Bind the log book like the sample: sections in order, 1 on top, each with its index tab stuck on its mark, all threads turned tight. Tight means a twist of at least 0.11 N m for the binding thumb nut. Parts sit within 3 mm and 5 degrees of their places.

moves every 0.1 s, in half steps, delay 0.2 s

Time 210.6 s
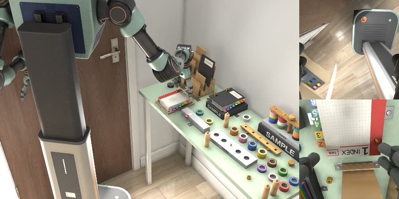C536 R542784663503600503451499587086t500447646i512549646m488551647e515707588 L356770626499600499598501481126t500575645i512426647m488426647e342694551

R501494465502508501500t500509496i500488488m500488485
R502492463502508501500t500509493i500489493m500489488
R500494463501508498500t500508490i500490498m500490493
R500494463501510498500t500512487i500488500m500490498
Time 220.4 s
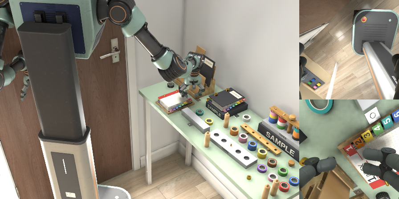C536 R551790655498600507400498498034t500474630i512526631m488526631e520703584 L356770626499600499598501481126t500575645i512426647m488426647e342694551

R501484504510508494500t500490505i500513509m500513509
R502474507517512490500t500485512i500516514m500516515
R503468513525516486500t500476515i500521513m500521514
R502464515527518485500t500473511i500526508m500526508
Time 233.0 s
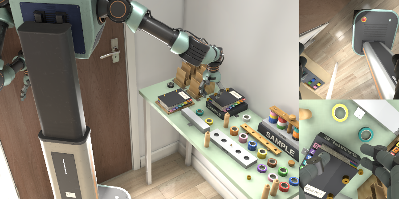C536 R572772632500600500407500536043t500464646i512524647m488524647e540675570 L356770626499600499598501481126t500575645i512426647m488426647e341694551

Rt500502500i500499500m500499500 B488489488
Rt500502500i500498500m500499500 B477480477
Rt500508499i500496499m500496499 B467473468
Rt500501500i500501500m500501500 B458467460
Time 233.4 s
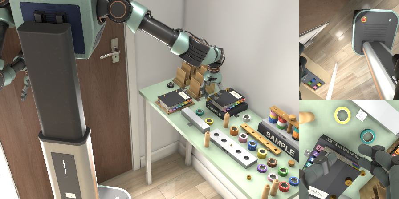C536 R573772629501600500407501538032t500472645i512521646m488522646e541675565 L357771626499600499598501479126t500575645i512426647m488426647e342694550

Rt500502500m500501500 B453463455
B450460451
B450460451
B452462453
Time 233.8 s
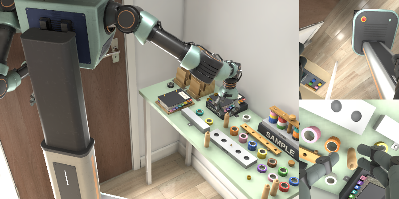C536 R588772590500600500412500548028t500476645i512521646m488521646e549675532 L373770612499600499595501468126t500575645i512426647m488426647e349693538

B457466458
B463471463
B472478472
B483486483
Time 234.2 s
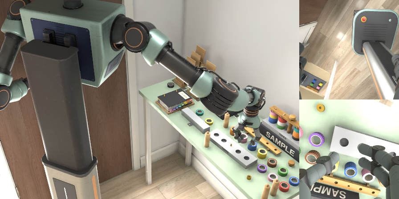C536 R599772547500600500419500558028t500477645i512522646m488522646e552675490 L388770595498600500590501457126t500575645i512426647m488426647e355694524

B493494493
hold
hold
hold
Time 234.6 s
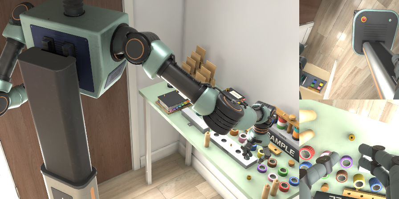C536 R602772520500600501423500564028t500477645i512522646m488522646e552675472 L395770583499600500587501450126t500575645i512426647m488426647e357694518

hold
hold
hold
hold
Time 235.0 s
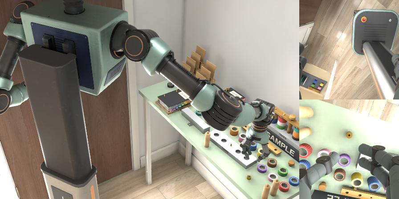C536 R602772523500600500423501564028t500477645i512522646m488522646e552675473 L395770586499600500587501450126t500575645i512426647m488426647e357694518

hold
hold
hold
R500508500500492500500
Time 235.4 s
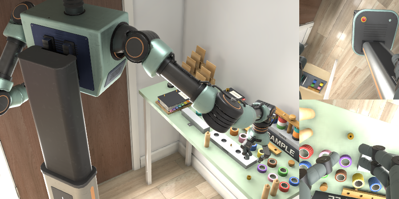C536 R602772522500600500423500564028t500477645i512522646m488522646e552675473 L395770585499600500587501451126t500575645i512426647m488426647e357694518

R498522499500484500500
R498542501500474500500
R497556503500462500500
R496562505500458500500
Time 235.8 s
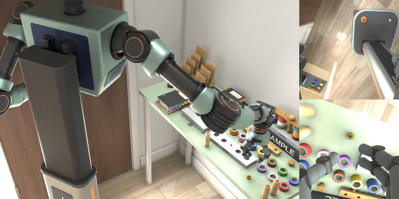C536 R602774522500600500420500560028t500477645i512522646m488522646e551678474 L395770585499600500587501451126t500575645i512426647m488426647e357694518

R497564503498460499500
R497556503498472499500
R498542501501486498500
R498522499
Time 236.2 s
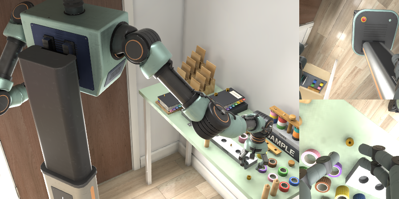C536 R602787523500600500406500535028t500477645i512522646m488522646e545691481 L395770585499600500587501451126t500575645i512426647m488426647e357694518

hold
hold
hold
hold
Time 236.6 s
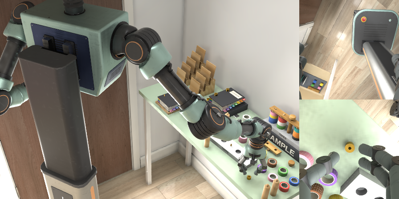C536 R602793523500600500404500529028t500477645i512522646m488522646e543695486 L395770585499600500587501451126t500575645i512426647m488426647e357694518

R499512502
R498526499
R498532499499500502500
R498530499
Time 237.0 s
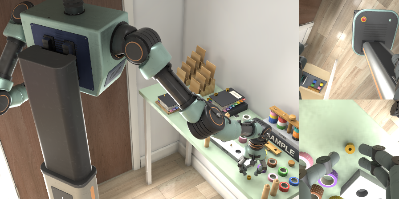C536 R602795523500600500404500529028t500477645i512522646m488522646e543696486 L395770585499600500587501451126t500575645i512426647m488426647e357694518

R498518501
hold
hold
Rt500504500i500496500m500497500
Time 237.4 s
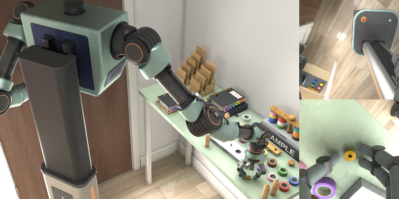C536 R602800523499600500404499529028t500477645i512522646m488522646e542699492 L395770585499600500587501451126t500575645i512426647m488426647e357694518

Ri500495500m500496500
Rm500496500
Rt500504500i500495500m500496500
Rt500504500i500495500m500496500
Rt500504500m500496500
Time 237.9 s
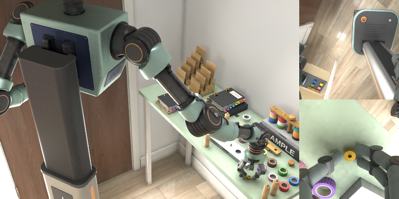C536 R602800523500600500404500529021t500480645i512518646m488519646e542699492 L395770585499600500587501451126t500575645i512426647m488426647e357694518

Rt500504500i500495500m500496500
Rt500504500i500495500m500496500
Rt500504500m500496500
Rt500502500i500498500m500499500
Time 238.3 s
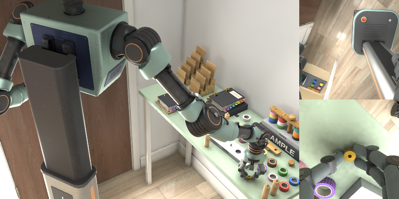C536 R602800523500600500404500529013t500484645i512514647m488515646e542699492 L395770585499600500587501451126t500575645i512426647m488426647e357694518

Rt500506498i500495498m500497499
Rt500511495i500491496m500494497
R500496500t500512494i500490495m500493496
R500472500t500512495i500489496m500491497
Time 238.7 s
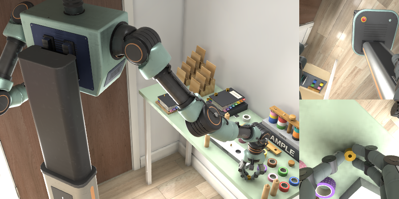C536 R602800523500600500404500529010t500485646i512513647m488512646e542699492 L395770585499600500587501451126t500575645i512426647m488426647e357694518

R502444499
R501420498
R498404501
R489400511500494500500
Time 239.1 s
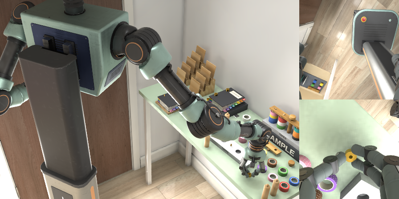C536 R602795522500600500404500529006t500488644i512511646m488510646e543696487 L395770585499600500587501451126t500575645i512426647m488426647e357694518

R476408527500486500500
R449442557500472500500
R427474584499460502500
R417494598499454502500
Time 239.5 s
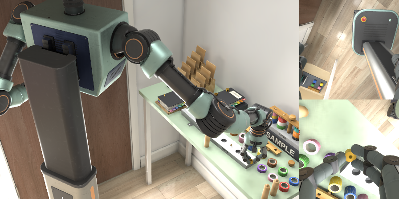C536 R600776525500600500403500525006t500487645i512511646m488510646e549682475 L395770585499600500587501451126t500575645i512426647m488426647e357694518

R417498598500452500500
R415498599502450501500
R418498596502452501500
R418498596500452500500
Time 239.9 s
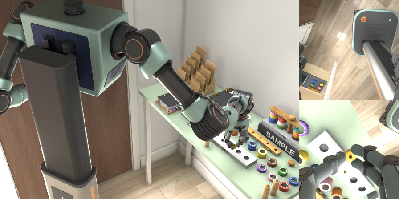C536 R584773544500600499400500492006t500487645i512511646m488510646e543692480 L395770585499600500587501451126t500575645i512426647m488426647e357694518

R416498595500452500500
R415498599500452500500
R415498599500452500500
R416500597500452500500
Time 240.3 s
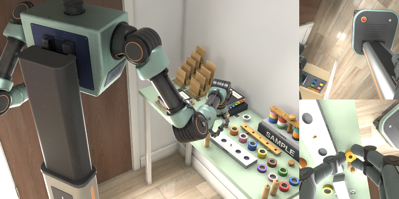C536 R567773564500600500409500458006t500487645i512511646m488510646e529709494 L395770585499600500587501451126t500575645i512426647m488426647e358694518

R422502589500454500500
R439514566500466500500
R465522538500480500500
R486518515500490500500
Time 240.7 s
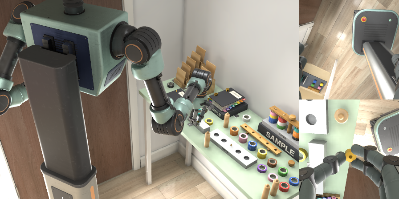C536 R549773584500600500429500430006t500487645i512511646m488510646e511718515 L395770585499600500587501451126t500575645i512426647m488426647e358694518

hold
hold
hold
hold
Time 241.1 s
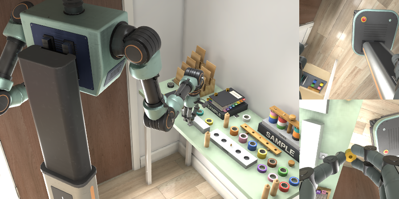C536 R545776590500600499436499423006t500487645i512511646m488510646e506718521 L395770585499600500587501451126t500575645i512426647m488426647e357694518

R498498499
B503501502
B512503508
B526507516
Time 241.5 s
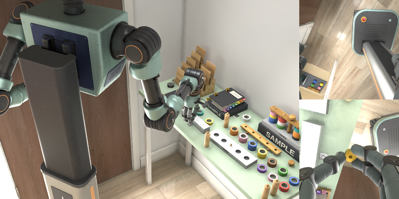C536 R545776590500600499436500423006t500487645i512511646m488510646e506718521 L395770585499600500587501451126t500575645i512426647m488426647e357694518

B539510524
B549514530
B556516535
B561518538
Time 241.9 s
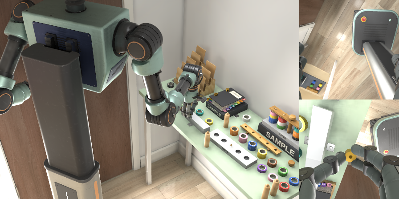C536 R544776602500600500439500420006t500487645i512511646m488510646e509718533 L394770591499600500589501454126t500575645i512426647m488426647e360694524

B562518539
B557517536
B552515533
B543512528
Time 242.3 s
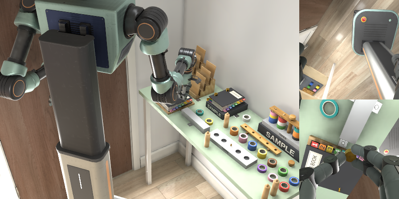C536 R540777642500600499448499414006t500487645i512511646m488510646e512718567 L393770615499600499593501464126t500575645i512426647m488426647e366694542

B532509521
B519505513
hold
hold
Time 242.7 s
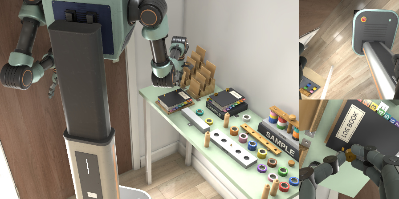C536 R534777670500600499456499410006t500487645i512511646m488510646e512719593 L389771631499600499596501472126t500575645i512426647m488426647e368693556

hold
hold
hold
hold
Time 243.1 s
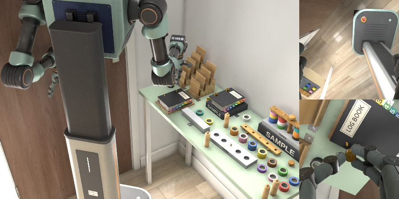C536 R533776671500600500457500410006t500487645i512511646m488510646e512719595 L389770631499600500596501473126t500575645i512426647m488426647e369693557

hold
hold
hold
R499508498
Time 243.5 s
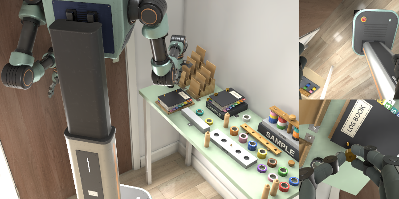C536 R533777672500600499457499410006t500487645i512511646m488510646e512718596 L389770632499600499596501473126t500575645i512426647m488426647e369694557

R496520501
R495526505
R495524505502500501500
R497512503
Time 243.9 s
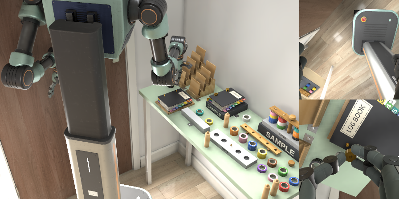C536 R533779672500600499457500410006t500487645i512511646m488510646e512718596 L389770631499600499596501473126t500575645i512426647m488426647e369694557

hold
Rt500510496i500489495m500492496
R499498498
hold
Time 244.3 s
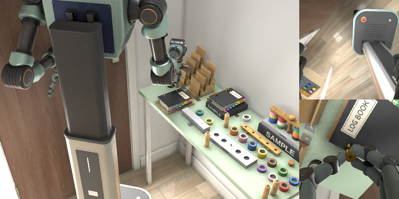C536 R532782673500600500457500410006t500487645i512511646m488510646e511718597 L389770632499600499596501473126t500575645i512426647m488426647e369694557

hold
R502514501500502500500
R504530501
R504530501
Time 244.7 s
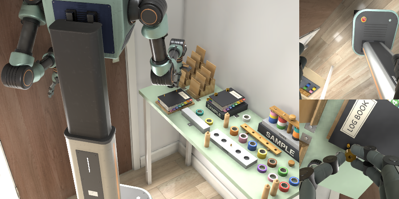C536 R532782673500600500457500410006t500487645i512510646m488510645e511719596 L389770631499600499596501473126t500575645i512426647m488426647e369694557

R502522501501502498500
R500516500
R501510498500500500500
R501504498
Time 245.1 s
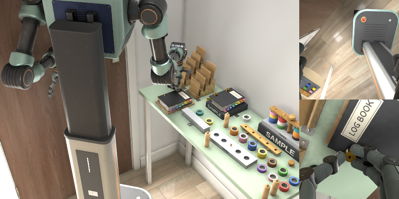C536 R533788674500600500455500411006t500487645i512510646m488510645e511718598 L389770631499600499596501473126t500575645i512426647m488426647e369694557

hold
hold
R500502500500516500500
R500500500500536500500
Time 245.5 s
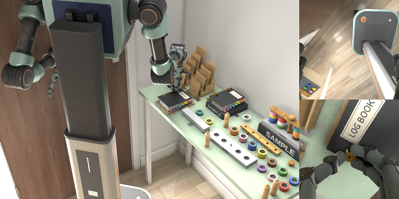C536 R533789673500600500455500411006t500487645i512510646m488509645e511718598 L389770631499600499596501473126t500575645i512426647m488426647e369694557

R501500498500558500500
R501502498500576500500
R501500498500596500500
R501500498500610500500i500491497m500494498
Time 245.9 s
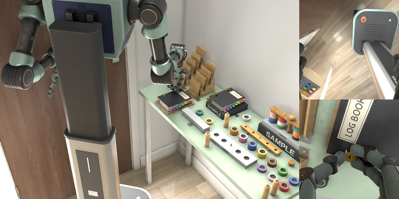C536 R533789673500600500436500423006t500487645i512510646m488509645e512718598 L389770631499600499596501473126t500575645i512426647m488426647e369694557

R499502498500618500500
R499500498500616500500
R499500498500616500500
R499502498500618500500
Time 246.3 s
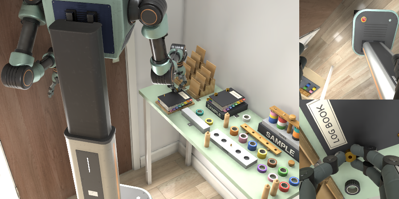C536 R533789673500600500401500489006t500487645i512510646m488509645e512718598 L389770631499600499596501473126t500575645i512426647m488426647e369694557

R497502497500618500500
R497500497500618500500
R497500497500618500500
R497502497500618500500
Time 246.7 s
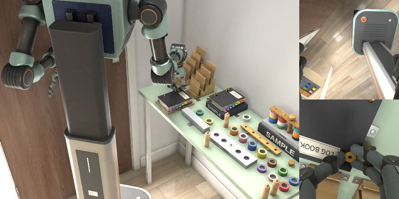C536 R533789673500600500427500568006t500487645i512510646m488510645e512718598 L389770631499600499596501473126t500575645i512426647m488426647e369694557

R496502499501618498500
R496500499501616498500
R496500499502620501500
R496502501502616501500
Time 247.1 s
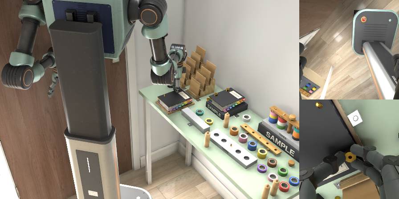C536 R533789673501600500503500600006t500487645i512510646m488510645e511718597 L389770631499600499596501473126t500575645i512426647m488426647e369694557

R496502501500616500500
R496500501500618500500
R498500501500616500500
R498502501500618500500
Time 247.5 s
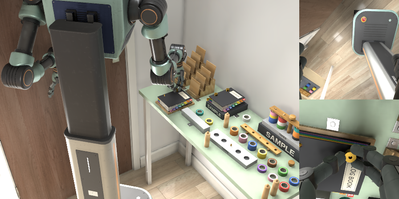C536 R533789673500600500578500562006t500487645i512510646m488510645e511718597 L389770631499600499596501473126t500575645i512426647m488426647e369694557

R498500501500616500500
R499500502502616501500
R499502502502618499500
R499500502501616498500
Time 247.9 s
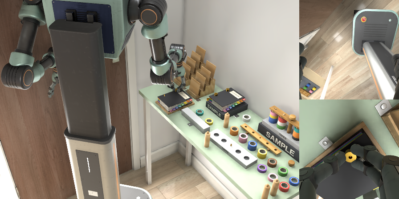C536 R532789673500600500598500482006t500487645i512510646m488510645e511718598 L389770631499600499596501473126t500575645i512426647m488426647e369694557

R499500502500618500500
R502502501500616500500
R500502500500596500500
R500500500500574500500
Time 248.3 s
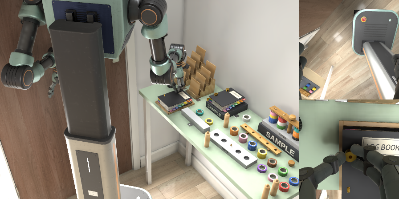C536 R533789673501600500550500413006t500487645i512510646m488510645e511718598 L389770631499600499596501473126t500575645i512426647m488426647e369694557

R500500500500544500500
hold
hold
hold
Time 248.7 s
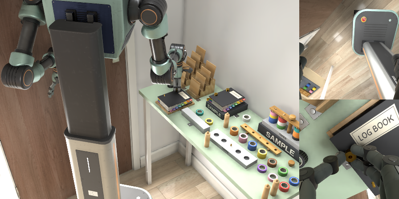C536 R533789673500600500498500400006t500487645i512510646m488510645e511718598 L389770631499600499596501473126t500575645i512426647m488426647e369694557

R500500500500496500500t500506498i500495498m500496499
R498500499500490500500t500501500i500499500m500499500
R498500499502478501500t500498500i500501500m500502500
R498502499502460501500t500497500i500503500m500503500
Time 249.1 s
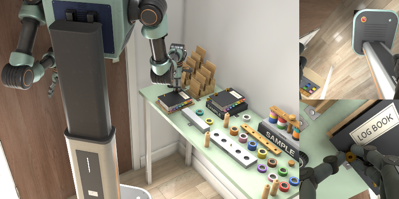C536 R533789673500600499498499400006t500487645i512511646m488510646e511718598 L389770631499600499596501473126t500575645i512426647m488426647e369694557

R498502499500428500500t500496500i500504500m500504500
R498500499500402500500
R498498499500388500500
R499498498500384500500t500500499
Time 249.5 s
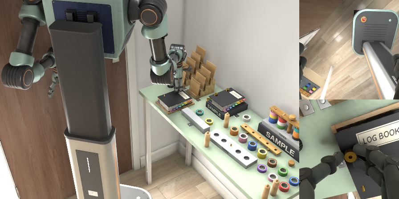C536 R532790673500600500536500407014t500483645i512515647m488513646e511718598 L389770631499600499596501473126t500575645i512426647m488426647e369694557

R499498498500386500500m500501500
R499498496500386500500
R501498496500386500500
R501498498500386500500
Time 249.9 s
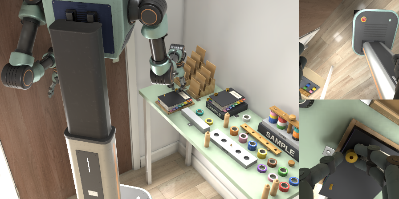C536 R532790673500600500593500463015t500483645i512516647m488515646e511718598 L389770631499600499596501473126t500575645i512426647m488426647e369694557

R501498498500386500500t500499501i500501500m500501500
R501498498500386500500m500502501
R501500496500386500500
R501498496500384500500
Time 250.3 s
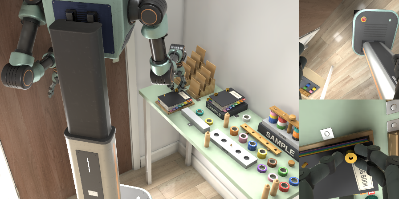C536 R532789673500600500590500544016t500482645i512516647m488515646e511718597 L389770631499600499596501473126t500575645i512426647m488426647e369694557

R501498498500384500500i500501500m500501500
R501498498500386500500
R502500501500388500500
R502500501498384499500
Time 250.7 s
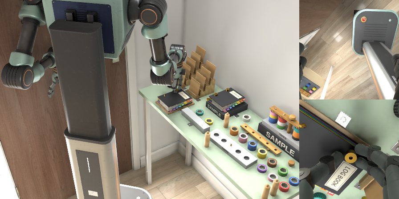C536 R533790672500600500527500596018t500482645i512517647m488517647e511718597 L389770631499600499596501473126t500575645i512426647m488426647e369694557

R502498501498384499500
R501498498500384500500
R501498498500388500500
R500498500500386500500
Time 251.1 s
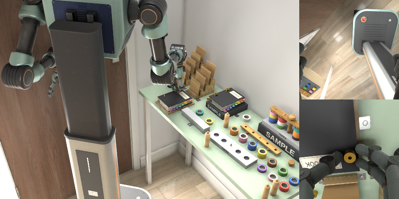C536 R533790673500600500447501585018t500482645i512517647m488517646e511718598 L389770631499600499596501473126t500575645i512426647m488426647e369694557

R499498502500386500500
R501500502500386500500
R499500502500384500500
R500498500498386499500
